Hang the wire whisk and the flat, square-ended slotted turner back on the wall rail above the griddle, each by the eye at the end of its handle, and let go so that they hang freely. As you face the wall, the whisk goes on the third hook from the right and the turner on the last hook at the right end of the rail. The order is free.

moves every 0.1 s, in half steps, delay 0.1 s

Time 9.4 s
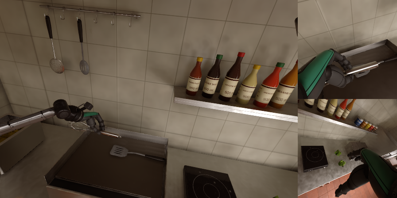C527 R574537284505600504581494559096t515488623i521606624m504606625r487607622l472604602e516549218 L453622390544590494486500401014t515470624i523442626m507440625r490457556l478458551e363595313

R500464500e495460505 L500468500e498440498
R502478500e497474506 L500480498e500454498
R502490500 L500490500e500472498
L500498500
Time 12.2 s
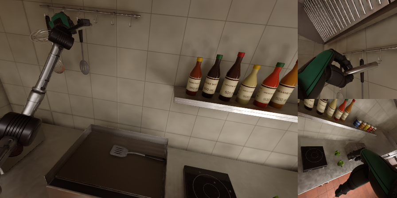C527 R574530284505600503581495559096t515488623i521606624m504606625r487607622l472604602e516540218 L411510437492530595559578480014t515470624i524442626m506440625r490457556l478458551e406585338

L502474543
L505486523
L505492507
hold
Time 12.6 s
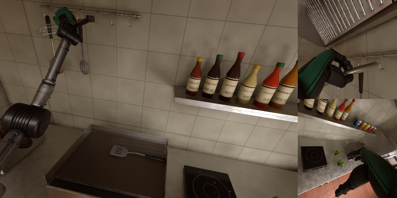C527 R574530284505600503581495559096t515488623i521606624m504606625r487607622l472604602e516540218 L411506445489526596559580485014t515470624i524442626m506440625r490457556l478458551e416575337

hold
L498494514503498496500
L496492526503498492500
L501494520503500490500
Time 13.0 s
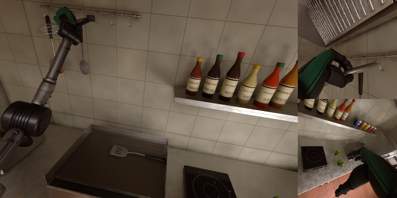C527 R574530284505600503581495559096t515488623i521606624m504606625r487607622l472604602e516540218 L410505447488525596560579487014t515470624i524442626m506440625r490457556l478458551e418573337

L504500511503500492500
L501504504503500494500
L500504502
L498506502
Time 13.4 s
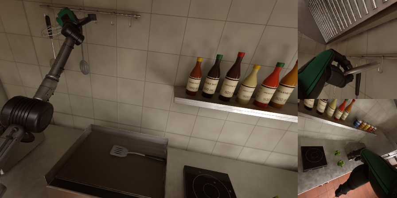C527 R574530284505600503581495559096t515488623i521606624m504606625r487607622l472604602e516540218 L411505450490524597564576488014t515470624i524442626m506440625r490457556l478458551e421567335

L500506500
L500510500
L500512500
L500514500
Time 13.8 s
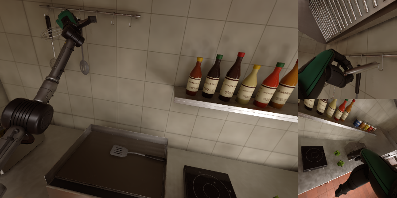C527 R574530284505600503581495559096t515488623i521606624m504606625r487607622l472604602e516540218 L411507450490524597564576488014t515470624i524442626m506440625r490457556l478458551e420569336

L498516502500502500500
L490520513505518493500
L479522521510532485500
L476522527513538482500
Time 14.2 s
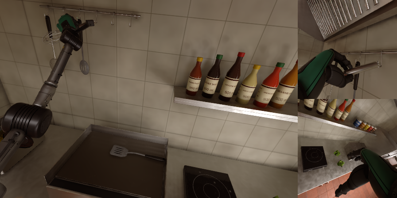C527 R574530284505600503581495559096t515488623i521606624m504606625r487607622l472604602e516540218 L410511452499521598566574485014t515470624i524442626m506440625r490457556l478458551e417574337

L480522527513536482500
L486522524513532480500
L493520523513528480500
L499518520511524479500
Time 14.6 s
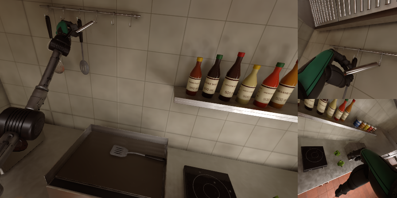C527 R573530284505600503581495559096t515488623i521606624m504606625r487607622l472604602e516540218 L407516458526510596571566474014t515470624i524442626m506440625r490457556l478458551e411579338

L501518518511520479500
L504518517511514479500
L506518515511510481500
L506516511511506483500
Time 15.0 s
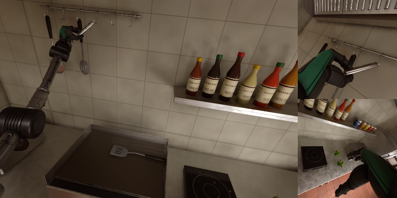C527 R574530284505600503581495559096t515488623i521606624m504606625r487607622l472604602e516540218 L408520462539497592576557470014t515470624i524442626m506440625r490457556l478458551e411578337

L505514507508502485500
L505512505506502489500
L503506505t502482494m499508497
L502502502t500493498i499505498m500504499
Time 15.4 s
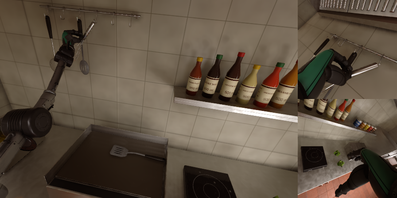C527 R574530284505600503581495559096t515488623i521606624m504606625r487607622l472604602e516540218 L410522464541488590580552470000t516458621i523448624m506446623r490457556l478458551e415578338

L498500500
Lt499506504i501501501m501499503r500502510l501503509
Lt499505503m501500503
R500500500 Lt500502502m500501502
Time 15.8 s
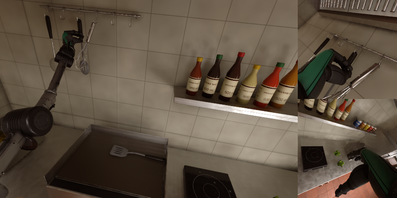C527 R574530284505600503581495559096t515488623i521606624m504606625r487607622l472604602e516540218 L410522464541488590580552470000t515459623i524448625m506447624r490459561l479460555e416577338

Lt500497501m500503501
L500500500i500501500m500502500
Li499500500
Lt501493497i499504499m500504498r500500499l500500499
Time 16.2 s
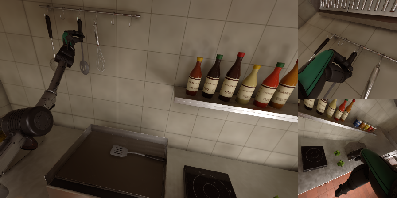C527 R574530284505600503581495559096t515488623i521606624m504606625r487607622l472604602e516540218 L410522464541488591580552470000t515459625i524449625m506449626r490459566l479461560e416577338

R500498498 Lt501487494i498507497m499507496r500500497l501500497
Lt501490496i499506498m499506497
Lt500497499i499502499m500502499r500500497l501499497
Lr500500497l500500497
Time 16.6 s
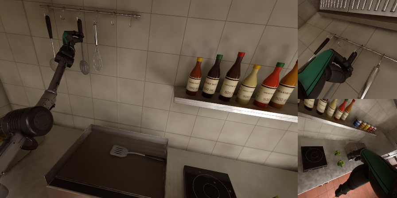C527 R574530284505600503581495559096t515488623i521606624m504606625r487607622l472604602e516540218 L410522464541488591580552470000t515458624i524450625m506450625r490459563l479461557e416577338

R500500500 L494498497i499501500l500500498
L487498490500498498500t500503500i501495501m500495500r501500500l501500500
L501500480500500500500t500513501i501487501m500485501r500500502l500500503
L519506470t500519500i501481500m500482500r500500505
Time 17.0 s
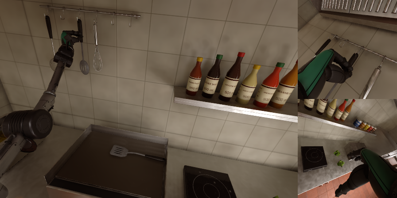C527 R574530284505600503581495559096t515488623i521606624m504606625r487607622l472604602e516540218 L408522463540488591581551472000t515460624i524448626m507447625r490459561l479461555e415579338

L524510461499504504500t500517500i500483500m500483500l500500504e452574499
L523514451497506504500r500500502l500500502e433568490
L529520444495508505500r500500501e428560483
L538526437493510507500t500501500e444560480
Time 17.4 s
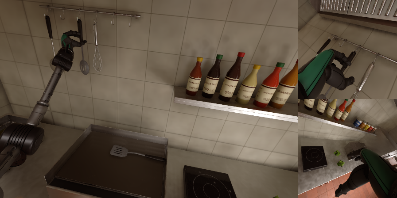C527 R574530284505600503581495559096t515488623i521606624m504606625r487607622l472604602e516540218 L413526454542490590579552468034t515478624i524429626m507428625r490459566l479461559e405595338

L544534436493512507500e468564481
L550548435491514509500e477570478
L558562434488516512500
L566572435486518514500
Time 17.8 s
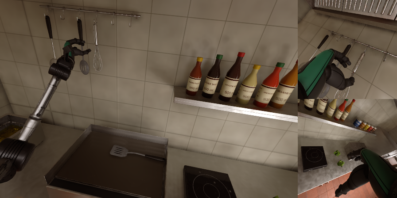C527 R574530284505600503581495559096t515488623i521606624m504606625r487607622l472604602e516540218 L424536440551499586573554458036t515478624i524428626m507428625r490460566l478461559e397609334

L570580438486520514500
L573586442484520514500
L575588446484520516500e484546469
L576590453484522516500e482536471
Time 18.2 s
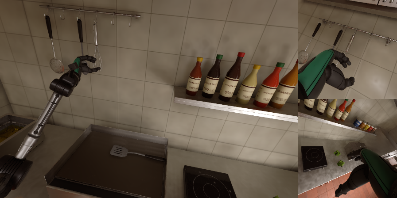C527 R574530284505600503581495559096t515488623i521606624m504606625r487607622l472604602e516540218 L440554426562514577560556442036t515478624i524428626m507428625r490460566l478461559e395624327

L577592457482524515500e483530475
L577594461482522515500e487526478
L576596465482522515500
L578598467481524517500
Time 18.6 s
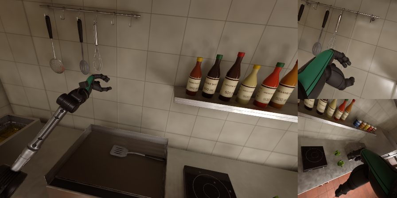C527 R574530284505600503581495559096t515488623i521606624m504606625r487607622l472604602e516540218 L458575416571531564543553427036t515478624i524428626m507428625r490460566l478461559e392631322

L577598469481524517500
L575600471482524515500e491504493
L575602471482522515500e492498497
L575604475484522516500
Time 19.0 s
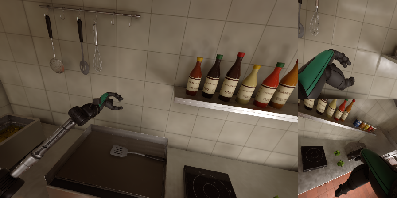C527 R574530284505600503581495559096t515488623i521606624m504606625r487607622l472604602e516540218 L475597409576547545523546414036t515478624i524428626m507428625r490460566l478461559e390633319

L572604476484522516500
L570606478484522516500
L568610480484520514500
L565612481486518514500e521502509
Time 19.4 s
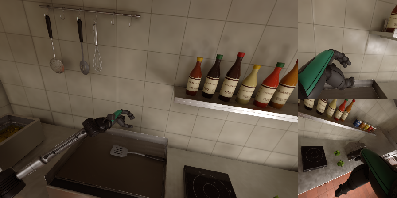C527 R574530284505600503581495559096t515488623i521606624m504606625r487607622l472604602e516540218 L491621403575561527503537407036t515478624i524428626m507428625r490460566l478461559e391633320

L561612483486518514500
L553608486486516510500
L542604488489512508500
L530592490493508507500
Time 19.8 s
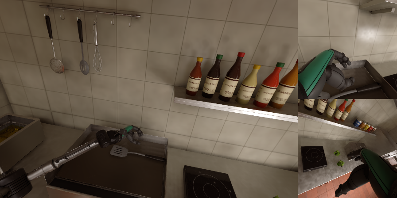C527 R574530284505600503581495559096t515488623i521606624m504606625r487607622l472604602e516540218 L503645399572569510488527404036t515478624i524428626m507428625r490460566l478461559e397635321

L519576493
L511558494500502500500
L505542495
L500522498
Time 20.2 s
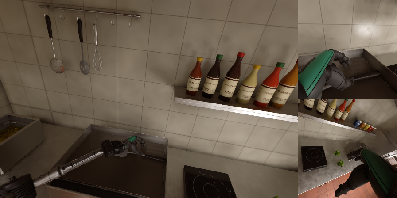C527 R574530284505600503581495559096t515488623i521606624m504606625r487607622l472604602e516540218 L508661397570571507485524404036t515478624i524428626m507428625r490460566l478461559e402639319

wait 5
L500498500
hold
hold
L500518502500500502500t500498500i500504499m500502500
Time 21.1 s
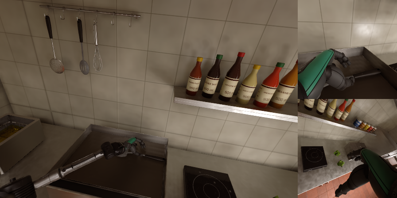C527 R574530284505600503581495559096t515488623i521606624m504606625r487607622l472604602e516540218 L508662397570571507485524404036t515478624i524428626m507428625r490460566l478461559e402640318

L500538502t500495500i500507499m500505500
L500540500i500506500
L500530500t500496500i500504500m500505500
L500516500500498500500t500496500i500504500m500505500
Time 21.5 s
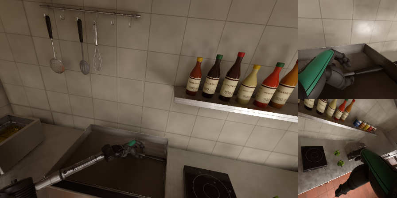C527 R574530284505600503581495559096t515488623i521606624m504606625r487607622l472604602e516540218 L508668397570571507484524404027t515475624i524434625m507432625r490460566l478461559e403641317

Li500505500m500505500
Lt500496500m500505500
Lt500496500i500505500m500505500
L500500500t500496500i500505500m500505500
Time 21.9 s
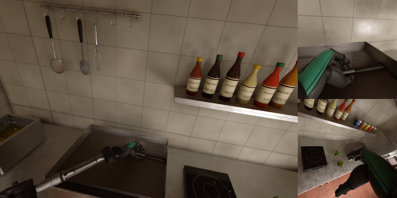C527 R574530284505600503581495559096t515488623i521606624m504606625r487607622l472604602e516540218 L508670397570571507485524404018t515471624i524439625m507437625r490460566l478461559e404642317

Lt500496500i500505500m500505500
Lt500496500i500505500m500505500
Lt500496500i500505500m500505500
Lt500496500i500505500m500505500
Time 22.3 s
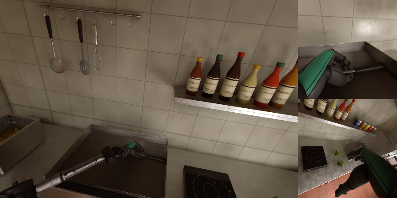C527 R574530284505600503581495559096t515488623i521606624m504606625r487607622l472604602e516540218 L508671398570571507485524404007t515466624i524445626m507444625r490460566l478461559e404642317

Lt500497499i499502499m499501499
Lt501491497i498504498m499504498r500500498l500500499
Lt501485494i498506497m499506496r500500497l501500497
Lt502484494i498507497m499507496
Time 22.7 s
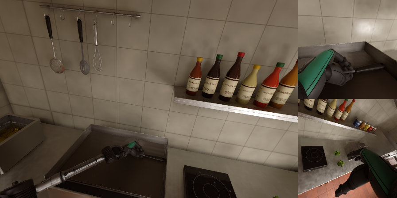C527 R574530284505600503581495559096t515488623i521606624m504606625r487607622l472604602e516540218 L508670397570571507485524404003t515464624i524447625m506446625r490460566l478461559e404642317

Lt502484495i498508497m500508496r500500497l501499497
Li498508497m500508496r500500497l501499498
Ll500500498
Lt501485494r500500497l500500498
